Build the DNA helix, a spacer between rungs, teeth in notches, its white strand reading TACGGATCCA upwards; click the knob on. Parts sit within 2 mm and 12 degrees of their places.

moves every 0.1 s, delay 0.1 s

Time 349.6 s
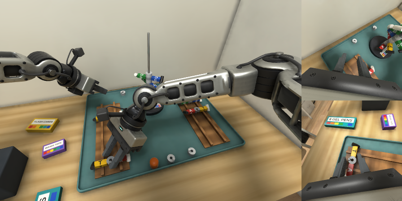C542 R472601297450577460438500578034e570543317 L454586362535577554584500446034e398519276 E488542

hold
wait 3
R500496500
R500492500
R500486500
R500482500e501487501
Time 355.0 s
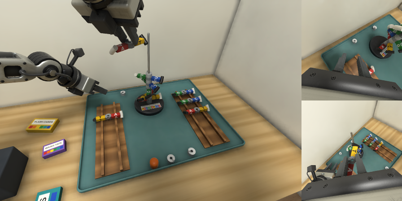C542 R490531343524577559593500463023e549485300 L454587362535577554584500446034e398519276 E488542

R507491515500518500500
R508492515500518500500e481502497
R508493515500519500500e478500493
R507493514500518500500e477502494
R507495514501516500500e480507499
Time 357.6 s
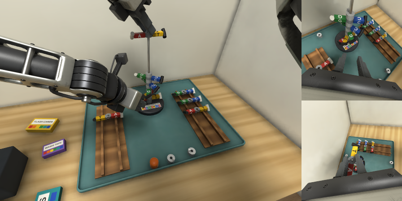C542 R502533365551577539561500421023e535493303 L495580335535577554584500446034e415506283 E488542

R500537500 L541508473e533507516
R500542500 L541509473e536508515
R500540500 L541510474500501500500e538509513
R500534500 L540512474e539513512
R500526500 L539514475e541514510
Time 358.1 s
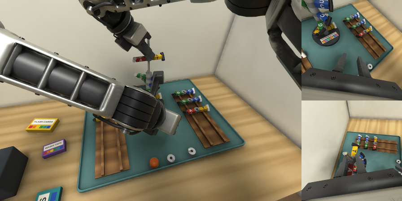C542 R502553365551577539561500421023e536500307 L517585320535577554584500445034e434510291 E488542

R500519500 L537516476e541515507
R499513500500500500500 L530518480e535515504
R499509500 L522518485
R500505500 L512515492
R500503500 L505511496
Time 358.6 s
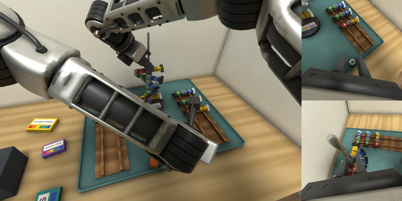C542 R502563365551577539561500421023e536504309 L535594309535577554584500445034e454518294 E488542

R500502500 L501506499
hold
L500500500
hold
R500500500500500500511
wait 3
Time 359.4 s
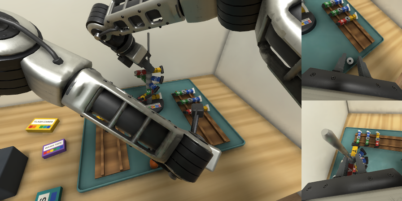C542 R502564365551577539561500421023e536504310 L536597308535577554584500445034e456520295 E488542

hold
hold
R499499499
R497495497
R493490495
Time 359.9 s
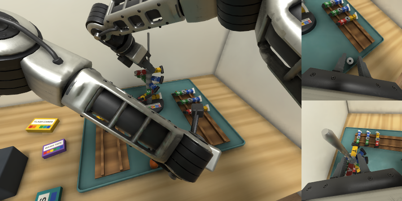C542 R502564364551577539561500421034e536504309 L536597308535577554584500445034e456520295 E488542

R489486493500495500500
R487484490500490500500
R489486489500485500500
R493489489500482500500
R500494490500481500500
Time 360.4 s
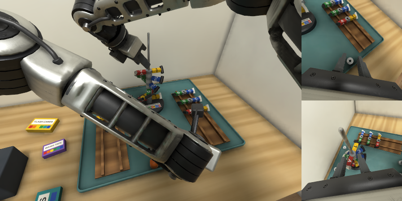C542 R497557360543576548574500433034e537499307 L536597308535577554584500445034e456520295 E488542

R507499492500481500500
R511503494500481500500
R512505496499481500500 L500501500
R513506497499481500500 L500507500
R513507498500481500500e533496498 L500514500
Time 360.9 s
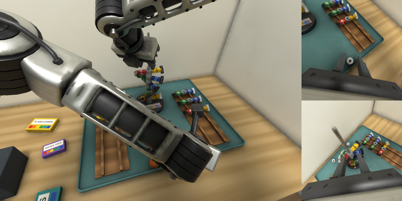C542 R501557356524577560593500463034e552493306 L536597308535576554584500445034e456520295 E488542

R513508499500481500500 L500515501
R512507499500481500500 L500512501e499514502
R512508499500481500500 L500509500e497516502
R513508499500482500500 L500505500e498513501
R513508499500481500500 L500502500e497507501
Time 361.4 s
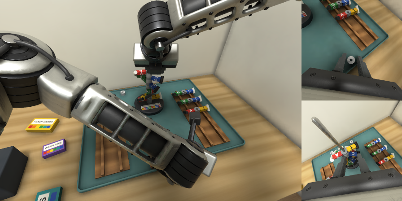C542 R508561355501576565600500499034e571493305 L536603308535577554584500445034e456527296 E488542

R512508499500481500500 L500501500500500500466e500501500
R512508498499481500500 Le501500500
R512509498499481500500e535518493 L500500500
R512508499500481500500e536524493
R512509499500481500500e533524491 L500499500
